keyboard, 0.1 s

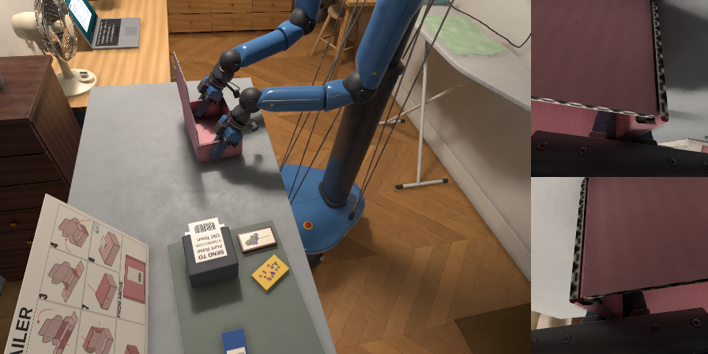R -196 801 991, -53 82 -19, 35 1 -94, 13. L -117 801 781, -52 83 -20, 35 0 -94, 13. Base. Camera 833, 5 76 65, 100 -7 0

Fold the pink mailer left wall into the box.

R> d1 r3 x13 L> a1 r3 x13
